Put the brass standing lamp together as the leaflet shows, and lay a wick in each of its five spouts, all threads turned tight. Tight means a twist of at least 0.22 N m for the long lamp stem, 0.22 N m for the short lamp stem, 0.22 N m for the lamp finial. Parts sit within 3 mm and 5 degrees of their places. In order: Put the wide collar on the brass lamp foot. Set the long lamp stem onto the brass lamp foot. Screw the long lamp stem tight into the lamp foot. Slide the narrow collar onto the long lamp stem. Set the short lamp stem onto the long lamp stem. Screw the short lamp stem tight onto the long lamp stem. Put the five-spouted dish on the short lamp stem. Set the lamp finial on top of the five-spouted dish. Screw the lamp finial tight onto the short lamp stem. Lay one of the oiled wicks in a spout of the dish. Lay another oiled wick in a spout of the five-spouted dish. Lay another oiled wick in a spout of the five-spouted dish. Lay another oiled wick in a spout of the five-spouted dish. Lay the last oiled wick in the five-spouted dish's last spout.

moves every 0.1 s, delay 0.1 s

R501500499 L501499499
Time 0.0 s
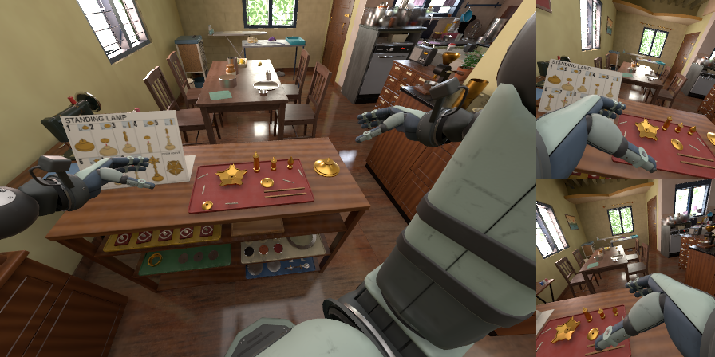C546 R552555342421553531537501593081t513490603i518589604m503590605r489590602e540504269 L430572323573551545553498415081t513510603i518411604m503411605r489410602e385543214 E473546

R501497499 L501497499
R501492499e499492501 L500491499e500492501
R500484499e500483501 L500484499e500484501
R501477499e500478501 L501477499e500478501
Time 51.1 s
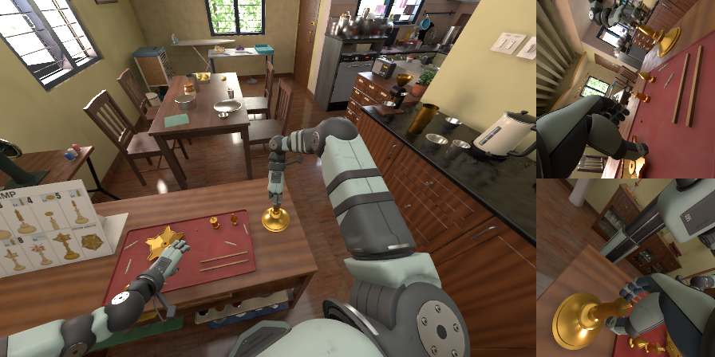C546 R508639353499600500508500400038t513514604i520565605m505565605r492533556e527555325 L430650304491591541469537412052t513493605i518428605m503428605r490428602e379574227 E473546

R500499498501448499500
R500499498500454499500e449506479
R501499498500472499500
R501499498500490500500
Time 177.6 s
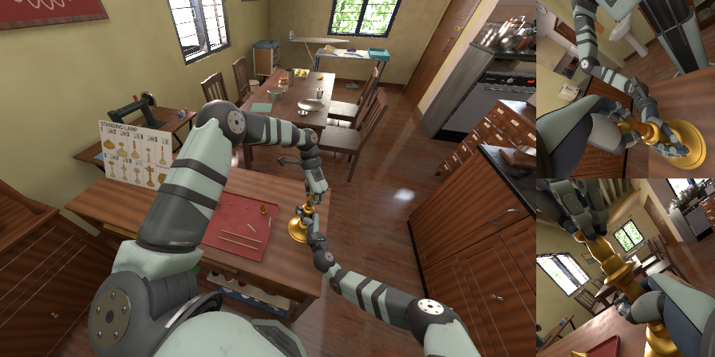C546 R526649348426500567567500574000t513540601i518543605m504537603r490538602e581615256 L537623341501600500459501591014t514475604i520446605m504450604r491464547e477545324 E533546

L497499498
hold
Lt500487495i498509497m500505498
Lt500499500i500500501m500501500
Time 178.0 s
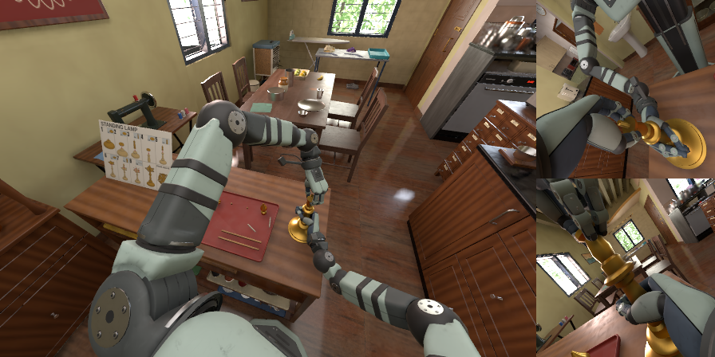C546 R526649348426500567567500574000t513540602i514545606m504537602r490538602e581615256 L537623341501600500459500591015t514475604i520446605m505449604r491464547e477545324 E533546

Rt501507497i502489496m500501501 Lt500501500i500499500m500499500
Rt500498500i503494498m499503502
Rt501500500 Li500500499m500499499
Rt501508496i500489496m500500501 Lt500501500i500499500
Rt502515493i499486494m500498499 Lt500505500i500495500m500495500
Rt502515493 Lt500509500i500491500m500490500r500501504
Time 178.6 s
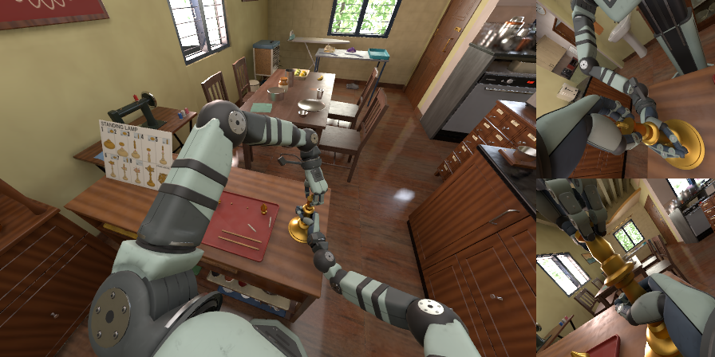C546 R527649349426500567567500574000t513539602i518544606m503537603r490538602e581615256 L537623341501600500459500591019t514477604i520444605m504447604r491464547e477545324 E533546

Ri500486494 Lt499508501m501487501
Lm501492501r500501504
Rt503515493 L500499499m501498500r500501504
Lm500501500r500501504
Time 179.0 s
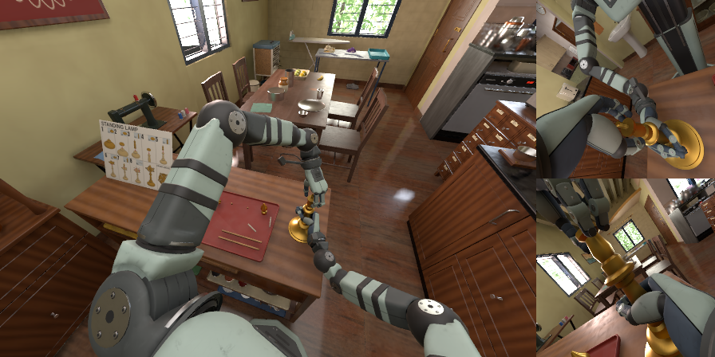C546 R527649349426500567567500574000t512539602i514544606m503536603r490538602e581615256 L537623341500600500459500591038t513485605i520436605m505434605r491465551e478545324 E533546

hold
hold
Ri502484493
hold
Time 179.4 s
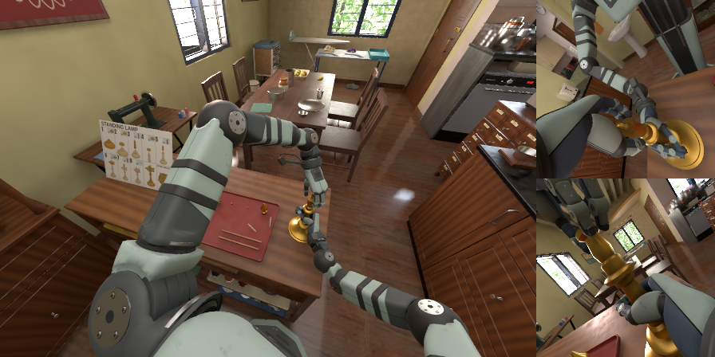C546 R527649349426500567567500574000t512539602i514544606m503536603r490538602e581615256 L537623341500600500459500591038t513486605i520435605m505435605r491466555e478545324 E533546

L501500498
Ri498486494m501498499
hold
hold
